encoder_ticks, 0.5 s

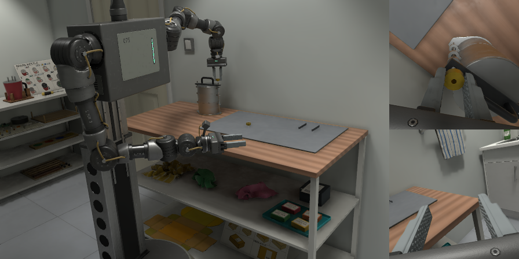R joints -1 -5 -46 92 9 -4 -4, 476 137 932, 80 61 0, 61 -80 0, 64. L joints 67 122 -98 73 -66 19 155, -7 810 1018, 0 0 -100, -93 -36 0, 24. Torso joints 828. Base. Camera 1097 -1074 1438, -54 78 -32, 83 55 -7
2042,1993,1521,3091,2152,2003,1999,64,2812,3440,931,2884,1294,2266,3813,24,828,0,0,2048

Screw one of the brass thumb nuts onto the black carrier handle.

2042,1993,1521,3091,2152,2003,1999,64,2838,3430,891,2878,1316,2257,3816,11,828,0,0,2048
